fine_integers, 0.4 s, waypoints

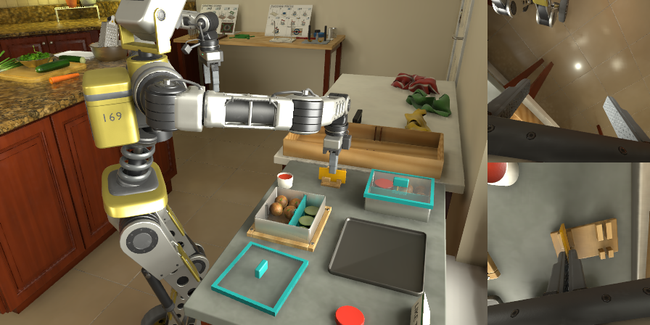R 543 -106 53, 0 0 -100, 67 74 0, 3. L 274 296 250, 0 0 -100, 0 100 0, 110. Base. Camera -46 -1061 637, 27 85 -45, 95 -32 -4
54283,-10622,5271,11266,29293,13,293,27374,29587,24972,0,31414,0,11000,0,0,0

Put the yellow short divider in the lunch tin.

54013,-10786,11842,11273,29292,16,0,27376,29590,24975,0,31414,1,11000,-28,-6,1
